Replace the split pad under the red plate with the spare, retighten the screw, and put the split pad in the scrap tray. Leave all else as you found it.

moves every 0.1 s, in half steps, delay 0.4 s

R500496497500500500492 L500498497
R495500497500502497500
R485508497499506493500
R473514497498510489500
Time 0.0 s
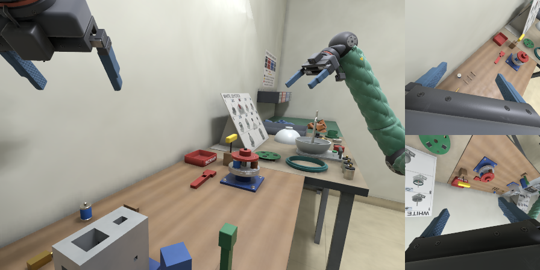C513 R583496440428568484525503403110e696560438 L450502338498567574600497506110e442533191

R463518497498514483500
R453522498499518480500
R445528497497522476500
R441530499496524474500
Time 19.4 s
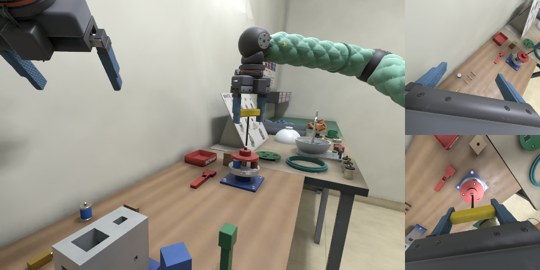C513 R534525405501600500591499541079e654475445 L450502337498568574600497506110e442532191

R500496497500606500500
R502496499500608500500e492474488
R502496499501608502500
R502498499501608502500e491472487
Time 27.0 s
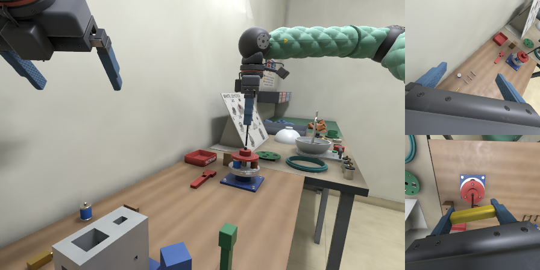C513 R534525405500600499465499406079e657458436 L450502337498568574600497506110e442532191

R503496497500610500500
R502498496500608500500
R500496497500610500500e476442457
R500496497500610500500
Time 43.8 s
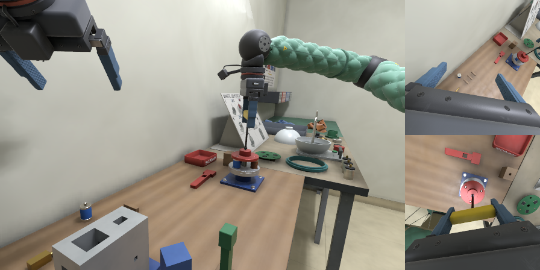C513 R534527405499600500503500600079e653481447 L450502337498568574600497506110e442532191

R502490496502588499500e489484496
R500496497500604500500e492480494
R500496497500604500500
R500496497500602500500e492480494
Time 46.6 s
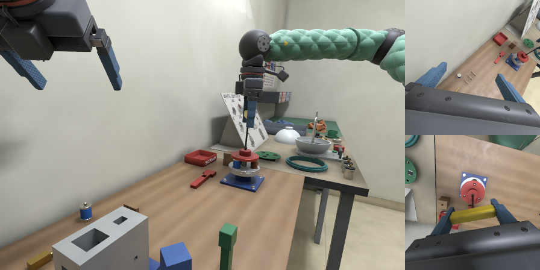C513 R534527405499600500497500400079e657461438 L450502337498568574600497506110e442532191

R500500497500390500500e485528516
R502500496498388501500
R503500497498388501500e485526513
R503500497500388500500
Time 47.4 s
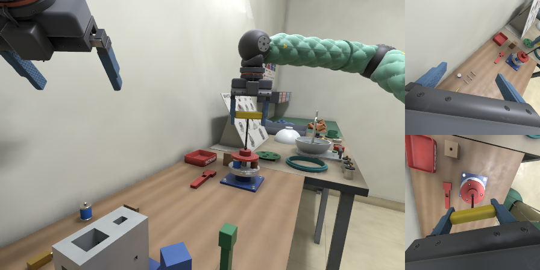C513 R534527405500600500600500501079e655472443 L450502337498568574600497506110e442532191

R503500497500388500500e482524510
R503498497499388498500
R503498497500396497500
R503498497502436499500
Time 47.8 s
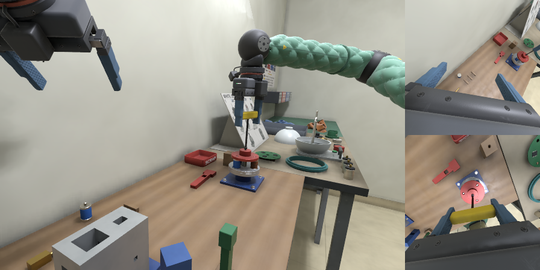C513 R534527404500600500566500575079e654477445 L450502337498568574600497506110e442532191

hold
R503498497499496498500
hold
hold
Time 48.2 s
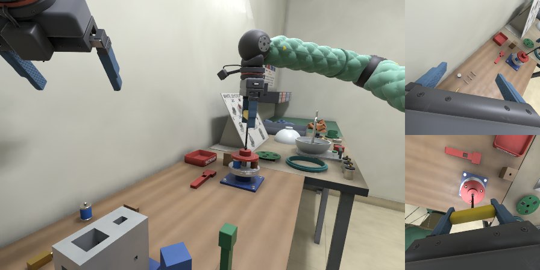C513 R534527404500600500496500600079e653480447 L450502337498568574600497506110e442532191

hold
Le501486492
Le503464479
Re486502502 Le506450473
Re484498503 Le506450476
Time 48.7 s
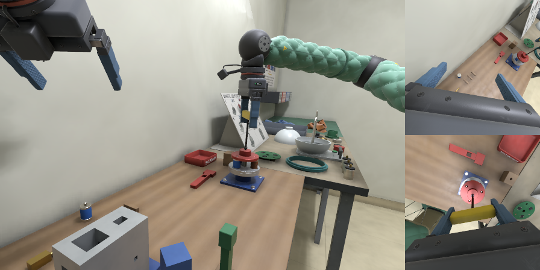C513 R534527404500600500491500600079e653481447 L450502337498568574600497506110e442532191

Le507452478
Le507456478
Le508454482
Le510452484
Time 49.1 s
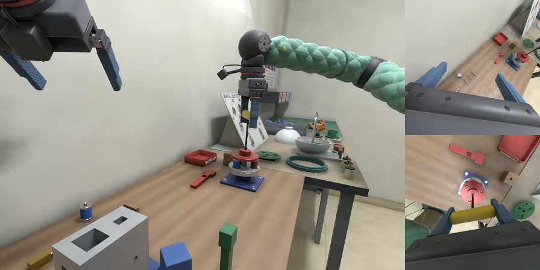C513 R534527404500600500491500600079e653481447 L450502337498568574600497506110e442525187

Le509456486
L502496499e509456486
Le509458489
Le511456491
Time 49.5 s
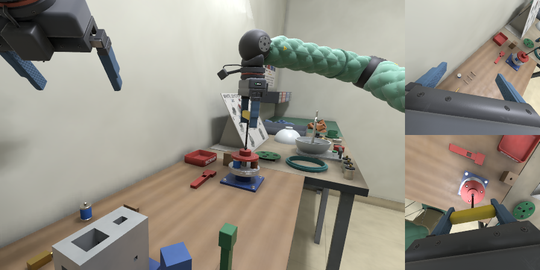C513 R534527404500600500491500600079e653481447 L450502337498568574600497506110e444514181

Le512454492
Le512456492
Le512458495
Le513456497
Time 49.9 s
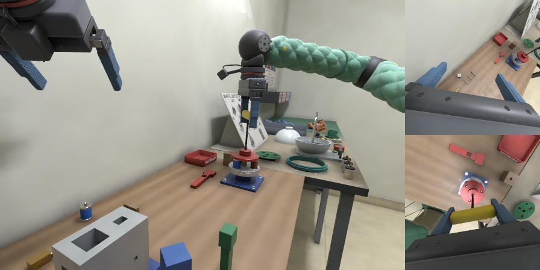C513 R534527404500600500491500600079e653481447 L450502337498567574600497506110e447503177

Le511462498
hold
hold
hold
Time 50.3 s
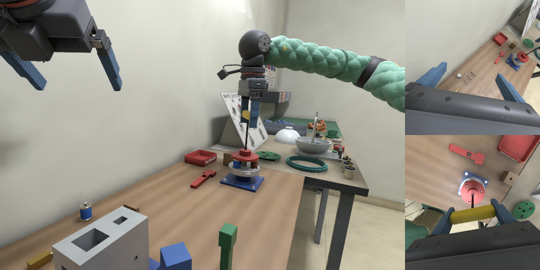C513 R534527404500600500491500600079e653481447 L450502337498567574600497506110e450493174

hold
L504498499500500500460
R503492497502506499500 L515502508498500501460
R503484497502510499500 L530506522497500500460e493484532
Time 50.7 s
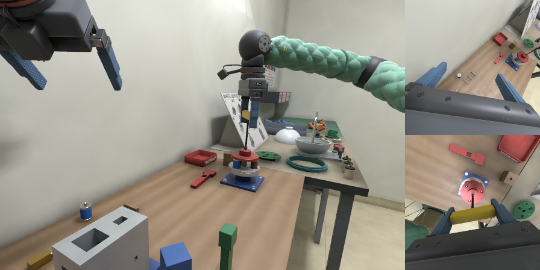C513 R534527404500600500491500600079e653481447 L450502337498567574600497506110e452488173

R503476497500510500500 L547510536494500500465
R504474499499508498500 L559512544492498499500
R510472505500508500500 L571518555490498501500
R520470511500508500500 L579522564490498501500e491462590
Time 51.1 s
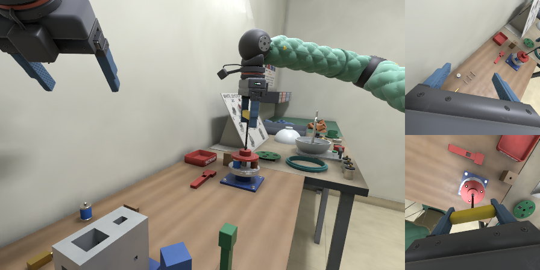C513 R534526404500600501494499600079e653481447 L451503339498568573600497506083e452487173

R541478523500510500500e532522504 L585524567490500501500e495458597
R560490533500512500500e549536505 L587522567489500499500e498460605
R575498544500516500500e566548503 L586520566489498499500e501464608
R584496549500520500500e577554500 L587522567489498499500e506466614
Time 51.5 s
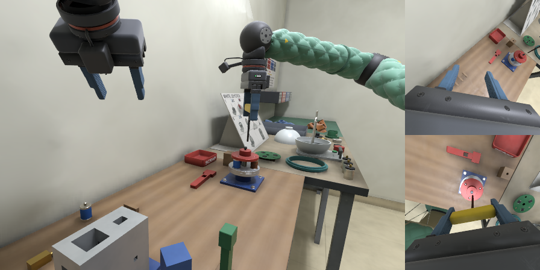C513 R536521405501600500500500600079e654479446 L465507350497573569600498507058e451480185

R590496552502522499500e580560497 L586522566489498499500e510468616
R589496550502522499500e574562494 L582522564490498501500e515472614
R587496549502522499500 L583522565490500501500e520472618
R582496546502520499500 L585522564489500499500
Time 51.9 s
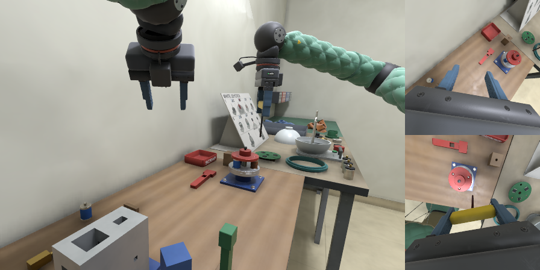C513 R549520413500600500510500599079e666486447 L483512365497578562600498508058e451471205

R572496541500516500500 L586522566489498499500
R559498534499514498500 L586524566489498499500
R541496523500510497500 L583522565490498501500e541486621
R527496513502506499500 L582524564490498501500e547488618
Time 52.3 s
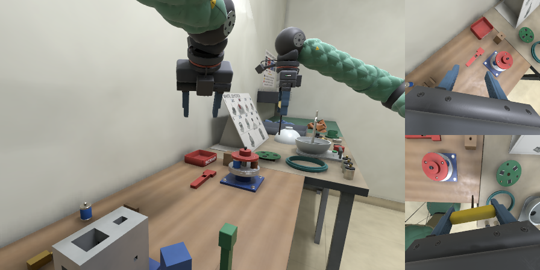C513 R568519425500600500526500597079e684500445 L501518379496583556600499509058e455463229

R514494504 L579534561490500501500e544500615
R507496499500502500500 L571548555492500499500e539512606
R500496497 L553564539494500500500
L532574522497500500500
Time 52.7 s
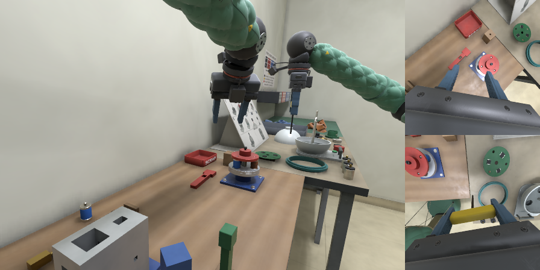C513 R579520432501600500535500594079e695511442 L519523394495588548599500511058e463458253

L518572508499500498500
L506558500
L503540497
L503528497
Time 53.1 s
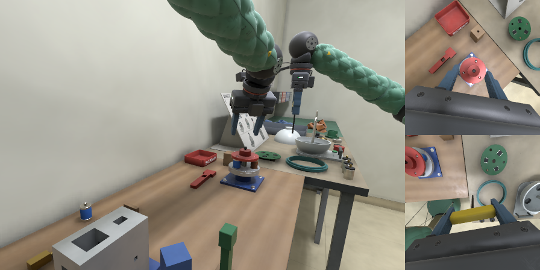C513 R581520432501600499536500593079e696512442 L533535405495590542599500511058e472458273

L500512497
hold
hold
hold
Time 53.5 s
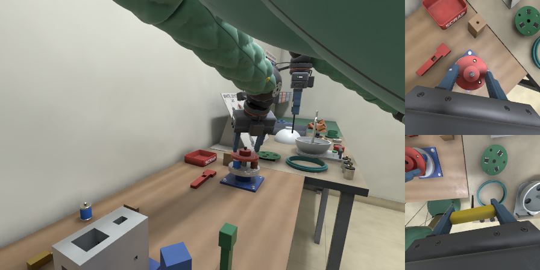C513 R581520432501600500536500593079e696512442 L534547406496591542599500511058e472464279

hold
L502496496
R499496496 L502494496
hold
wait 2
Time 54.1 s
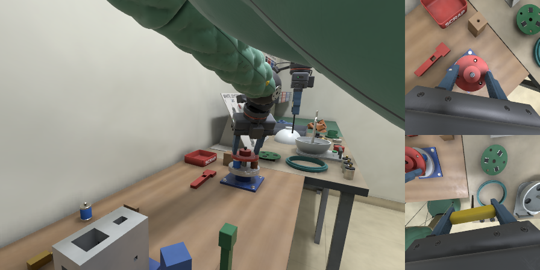C513 R581520432501600500536500593079e696512442 L534549406496591542599500511058e471464279

L500500497498498501488
L497500497498498501460
L499500498501500502460
L500498497501500502465
L500498497500500500500
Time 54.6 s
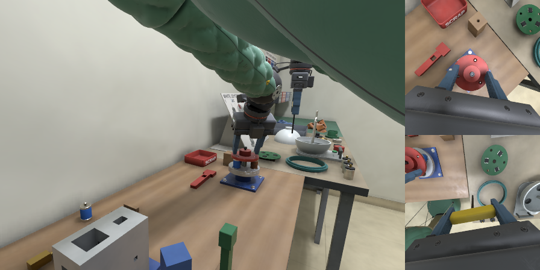C513 R580520432501600500536500593079e696512442 L534548406496591542599500511058e471464279

hold
hold
L500480497e505496506
L500462494
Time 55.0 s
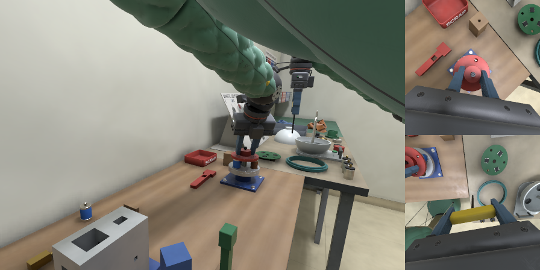C513 R580519432501600500536500593079e696512442 L534549405494591542599501512035e472464280

R502496496 L494450487501498502500
L485452473
L469466455500494500500
L456482437500492500500
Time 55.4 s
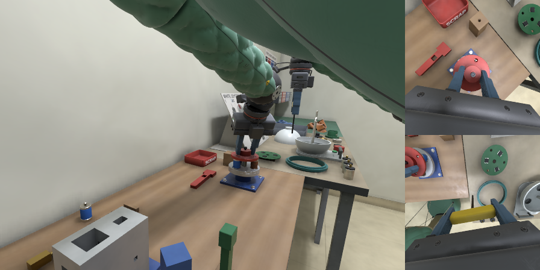C513 R580520432501600500536500593079e696512442 L534548406495591541599500512035e472463279

L444494424500492500500e469500431
L441500416500492500500e467502423
L446514422499490498500e469510434
L455532436500492500500e472518453
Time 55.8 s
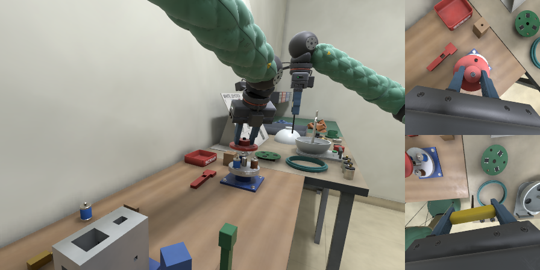C513 R581520432501600500536500593079e696512442 L530539400493591541599501514035e470459272

L470560457500496500500e476530481
L485580476500498500500e480540507
L495586488e485544526
L500574494e488542529
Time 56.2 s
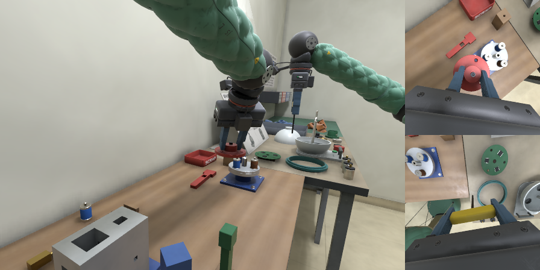C513 R580519432501600500536500593079e696512442 L518540384491591541598500520035e463458255

L502560496e491536529
L502544496
L502528496
L502520496
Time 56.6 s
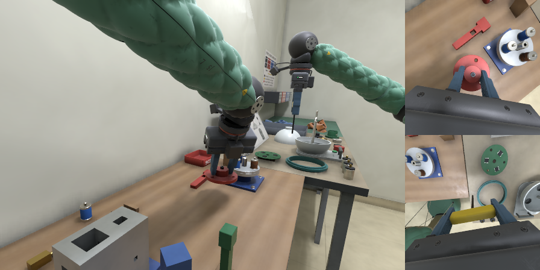C513 R581520432501600499536500593079e696512442 L513556379490591541597500522035e459464253

L500508497
hold
hold
L502498499500500500519
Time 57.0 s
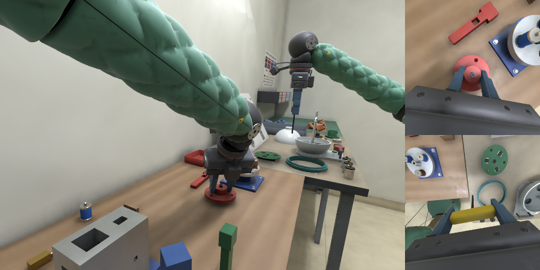C513 R580520432501600500536500593079e696512442 L513567378490591541597500523035e457470256

hold
hold
L500498497
hold
hold
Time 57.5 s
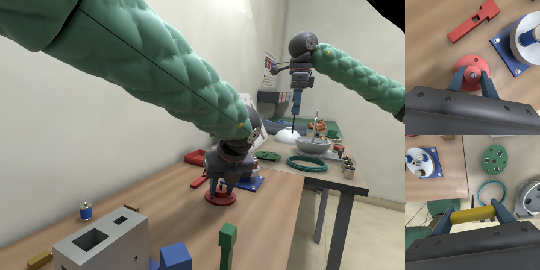C513 R581520432501600500536500593079e696512442 L514569378490591541597500522035e457471256

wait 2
L500480497
L500460497
L502438499e511474491
L504422499e515464490
L510408505500498500500
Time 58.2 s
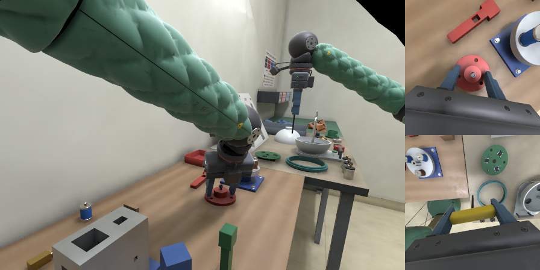C513 R581520432501600500536500593079e696512442 L514569378490591541597500522054e457471256

L519404516500496500481
L536416532503492500500
L555438548504490502500e542466561
L571462560504488502500e553470586
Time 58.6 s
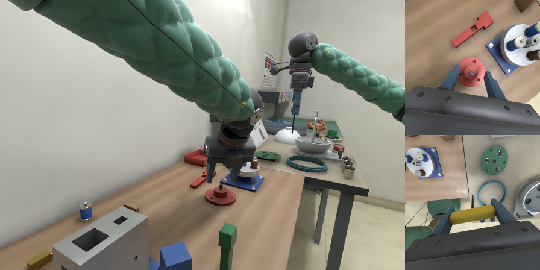C513 R580520432501600500536500593079e696512442 L514557378490591541597500523054e459465253

L578484565504488502500e556480597
L575502562504488502500e554490599
L566518554506488500500e550500591
L544540536504492499500e533518575
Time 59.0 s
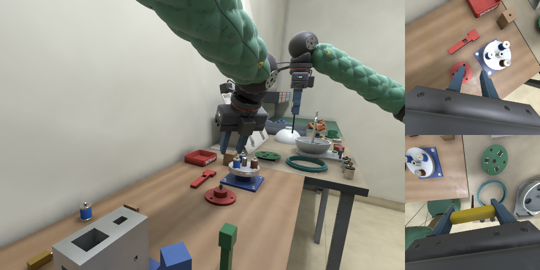C513 R581520432501600500536500593079e696512442 L521540385488590542596500528035e466456258

L527558522503496500500e518528561
L514562509
L506554500
L500538497
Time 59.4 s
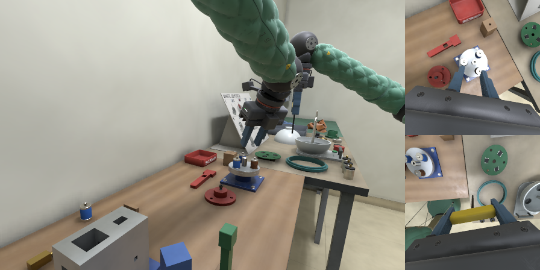C513 R581520432501600499536500593079e696512442 L537541399483589543593500536035e478451276

L502528496
L502512496
hold
hold
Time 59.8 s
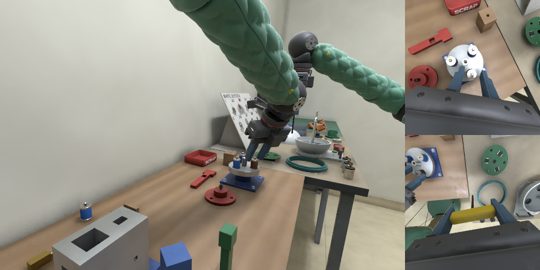C513 R580520432501600500536500593079e695512442 L540553402482588543592500538035e480456284

L500496497500498500495
L500498497500498500465
hold
hold
hold
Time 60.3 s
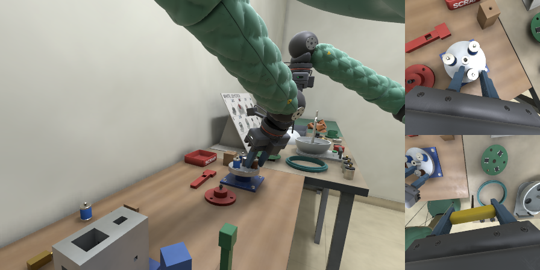C513 R581520432501600500536500593079e696512442 L540557402482588543593500538035e480458286

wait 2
L500480497
L500462497e505492496
L499442498e505484490
L495430504500502500500e504484489
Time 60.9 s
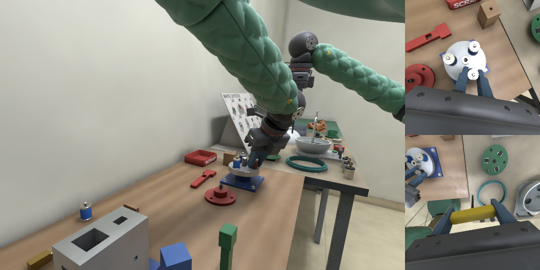C513 R581520432501600500536500593079e696512442 L540557402482588543592500539021e480458286

L483432517e499494493
L468446533500504500500e494510502
L451468553500506500500e490528516
L441488567500510500500e488544529
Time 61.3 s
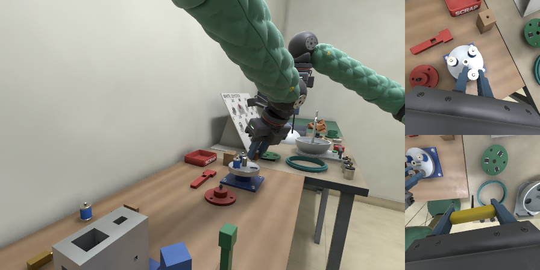C513 R581520432501600500536500593079e696512442 L540549402482588543592500539021e481455284

L435502575502510499500e486556536
L432504577503510500500
L431506576501510502500
L431506576501510502500
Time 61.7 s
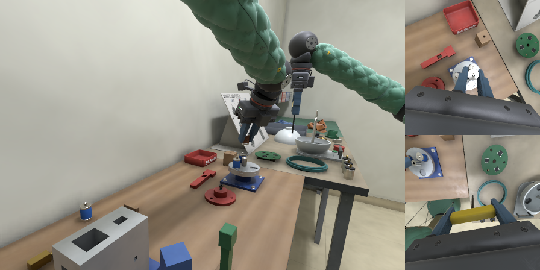C513 R581520432501600500536500593079e696512442 L532540411484589543594500535021e480454282

L434506576503510500500
L434508576503508500500
L440520568501508502500
L449536557501508502500
